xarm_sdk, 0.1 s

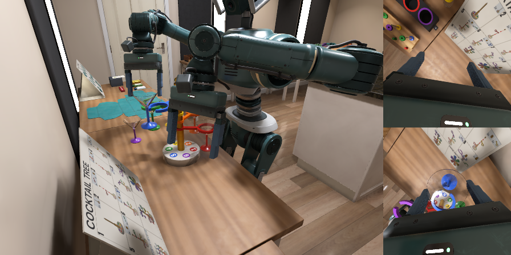R 488 89 353, 13 23 -97, 87 -50 0, 86. L 474 406 321, 22 14 -96, 50 -86 0, 100. Base. Camera 644 764 566, -38 -80 -46, -90 44 -2
right.set_servo_cartesian([488.0, 89.4, 352.8, -179.9, -15.2, 60.0])
right.set_gripper_position(666)
left.set_servo_cartesian([474.3, 405.5, 321.1, -179.8, -15.2, 30.2])
left.set_gripper_position(772)
base.move(0.0, 0.0, 0.0)

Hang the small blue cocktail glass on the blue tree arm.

right.set_servo_cartesian([466.3, 74.6, 352.8, -180.2, -15.2, 60.0])
right.set_gripper_position(628)
left.set_servo_cartesian([473.8, 405.1, 321.5, -179.8, -15.3, 30.2])
